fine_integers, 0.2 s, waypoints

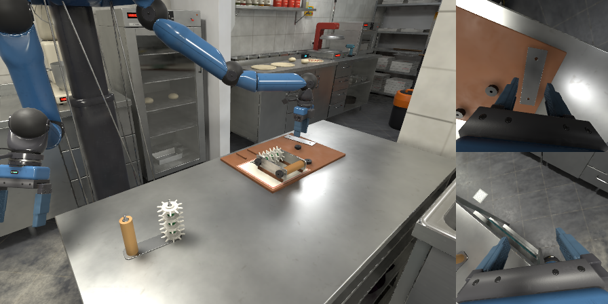R 397 -361 97, 35 -40 -85, -75 -66 0, 94. L 492 669 54, 0 0 -100, -8 100 0, 54. Base. Camera 1068 -339 509, -65 62 -45, 69 72 1
39713,-36070,9729,25652,-11650,7361,9400,49215,66906,5418,1203,-31370,49,5394,0,0,0

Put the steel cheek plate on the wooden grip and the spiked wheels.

39687,-36137,9731,25659,-11657,7347,9400,49300,66952,5397,1319,-31408,15,5394,3,-18,-1
